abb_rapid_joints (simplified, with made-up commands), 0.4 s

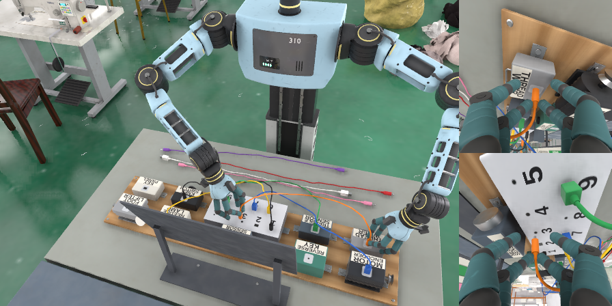R joints 67 40 -101 95 -100 39 69, 466 -59 117, 12 46 -88, -97 26 0, 43, tips 18 -30 131, 19 29 131, -19 9 130, -19 -9 130. L joints 67 70 -110 78 -54 45 0, 420 380 74, 7 -43 -90, 96 26 -6, 44, tips 19 30 131, 19 -30 131, -19 -12 131, -19 12 131. Torso joints 864. Base. Camera 1119 225 1085, -65 -29 -70, -33 94 -7
T_ROB_R: MoveAbsJ [67.2,39.9,-100.7,94.7,-100.5,39.5,69.1], v10, fine, tool0;
T_ROB_R: g_MoveTo 42.9;
T_ROB_R: Set_thumb [18.3,-29.6,131.1];
T_ROB_R: Set_index [18.6,29.5,130.8];
T_ROB_R: Set_middle [-18.6,8.6,129.8];
T_ROB_R: Set_ring [-18.6,-8.7,129.6];
T_ROB_L: MoveAbsJ [67.4,69.8,-110.3,78.2,-53.8,45.0,0.5], v10, fine, tool0;
T_ROB_L: g_MoveTo 44.2;
T_ROB_L: Set_thumb [18.6,30.2,131.4];
T_ROB_L: Set_index [18.6,-30.2,131.1];
T_ROB_L: Set_middle [-18.6,-11.9,131.1];
T_ROB_L: Set_ring [-18.6,12.4,130.7];
Set_torso [863.9];
Set_base [0.0,0.0,0.0];

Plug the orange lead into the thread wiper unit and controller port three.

T_ROB_R: MoveAbsJ [64.6,38.9,-100.3,91.7,-98.7,36.6,66.1], v40, fine, tool0;
T_ROB_R: g_MoveTo 42.7;
T_ROB_R: Set_index [18.6,29.1,130.8];
T_ROB_R: Set_middle [-18.6,-6.5,122.5];
T_ROB_R: Set_ring [-18.6,6.3,122.3];
T_ROB_L: MoveAbsJ [67.4,69.8,-110.3,78.2,-53.8,44.9,0.5], v10, fine, tool0;
T_ROB_L: g_MoveTo 43.9;
T_ROB_L: Set_index [18.6,-30.1,131.5];
T_ROB_L: Set_middle [-18.6,-12.1,129.6];
T_ROB_L: Set_ring [-18.6,12.2,130.5];
Set_base [0.1,-0.1,0.0];
